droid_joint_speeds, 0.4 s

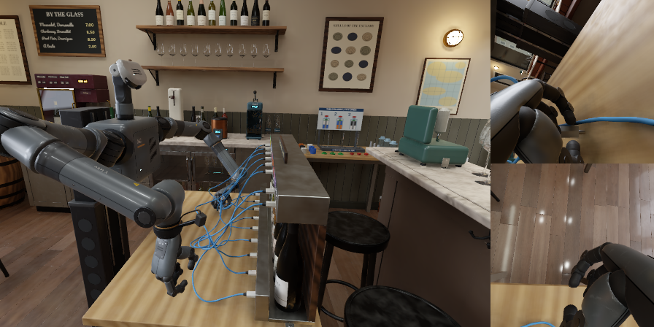R joints 60 116 -85 104 -74 63 -60, 425 -462 179, 34 49 -80, -41 -69 -60, 12, tips 17 26 108, 26 66 109, 6 44 75, -13 40 66. L joints 57 72 -101 84 -35 72 11, 395 230 18, 5 -45 -89, 89 42 -16, 10, tips 17 -28 108, 26 -65 109, 6 -44 75, -13 -40 67. Torso joints 666. Base. Camera 601 -997 636, -7 96 -28, 100 8 2

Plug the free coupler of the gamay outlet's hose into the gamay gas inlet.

[0.00, 0.00, 0.00, 0.00, 0.00, 0.00, 0.00, 0.88, 0.000, 0.000, 0.000, 0.000, 0.000, 0.000, 0.000, 0.000, 0.000, 0.000, 0.000, 0.000, -0.18, -0.02, 0.09, -0.09, 0.20, 0.10, -0.35, 0.90, 0.000, 0.000, 0.000, 0.000, 0.000, 0.000, 0.000, 0.000, 0.000, 0.000, 0.000, 0.000, 0.000, 0.000, 0.000, 0.000]
